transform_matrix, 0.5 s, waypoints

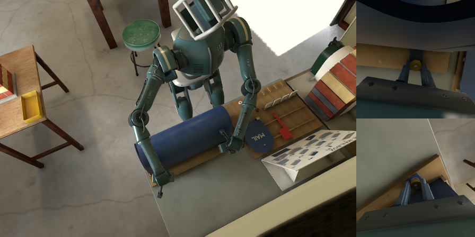R 470 -461 792, -30 1 -96, -38 -92 11, 27. L 474 -71 793, -30 0 -96, 13 99 -4, 26. Base. Camera 825 -420 2023, -47 13 -87, 42 90 -9
right matrix: 0.877 -0.378 -0.296 0.470 -0.394 -0.919 0.007 -0.461 -0.274 0.111 -0.955 0.792; gripper: 0.027
left matrix: -0.947 0.126 -0.296 0.474 0.132 0.991 -0.001 -0.071 0.293 -0.040 -0.955 0.793; gripper: 0.026
base: 0.000 0.000 0.000

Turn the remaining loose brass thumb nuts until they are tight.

right matrix: 0.834 -0.469 -0.292 0.470 -0.490 -0.872 0.002 -0.461 -0.256 0.141 -0.956 0.792; gripper: 0.032
left matrix: -0.929 0.230 -0.291 0.474 0.240 0.971 0.001 -0.071 0.282 -0.068 -0.957 0.792; gripper: 0.042
